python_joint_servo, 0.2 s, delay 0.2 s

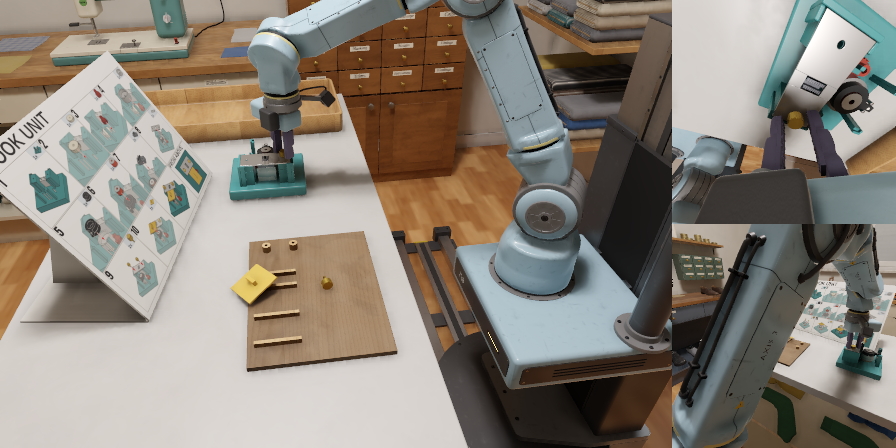R joints 34 23 22 94 -31 77 -67, 530 -147 88, 0 0 -100, 59 -81 0, 24. Torso joints 327. Camera 533 727 542, -8 -81 -59, -99 12 -3
arm.servo_j([0.586, 0.394, 0.390, 1.637, -0.547, 1.351, -1.164])
arm.gripper.move(0.024)
torso.move(0.327)

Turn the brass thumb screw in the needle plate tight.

arm.servo_j([0.734, 0.423, 0.580, 1.636, -0.646, 1.371, -1.919])
